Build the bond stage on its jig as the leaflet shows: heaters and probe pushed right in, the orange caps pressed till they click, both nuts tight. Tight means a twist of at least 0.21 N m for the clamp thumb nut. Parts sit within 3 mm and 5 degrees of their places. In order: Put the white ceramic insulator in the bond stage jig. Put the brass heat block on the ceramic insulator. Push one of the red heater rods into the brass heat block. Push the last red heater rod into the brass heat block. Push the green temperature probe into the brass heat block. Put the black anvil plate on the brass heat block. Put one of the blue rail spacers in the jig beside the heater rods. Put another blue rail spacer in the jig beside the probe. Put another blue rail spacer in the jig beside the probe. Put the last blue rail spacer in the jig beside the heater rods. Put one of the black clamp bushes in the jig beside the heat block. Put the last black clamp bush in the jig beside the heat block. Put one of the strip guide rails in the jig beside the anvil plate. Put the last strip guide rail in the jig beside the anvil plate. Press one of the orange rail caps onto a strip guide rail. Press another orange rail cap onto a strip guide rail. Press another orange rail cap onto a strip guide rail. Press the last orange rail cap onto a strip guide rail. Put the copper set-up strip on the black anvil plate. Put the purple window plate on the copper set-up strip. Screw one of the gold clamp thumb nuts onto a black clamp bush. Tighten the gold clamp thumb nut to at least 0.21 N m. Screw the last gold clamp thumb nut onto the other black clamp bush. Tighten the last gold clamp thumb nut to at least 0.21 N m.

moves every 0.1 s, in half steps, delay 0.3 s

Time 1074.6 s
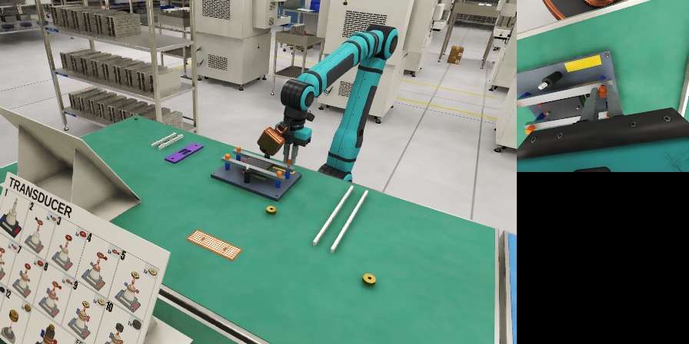C530 R536647519500600500586500450015

R502516501
hold
R502508501
R502504501
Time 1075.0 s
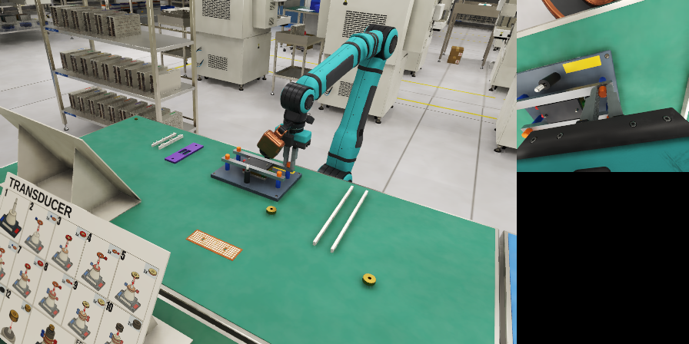C530 R536649519500600500586500450015

R502500501
R502498501
hold
hold
R502498501498500499540
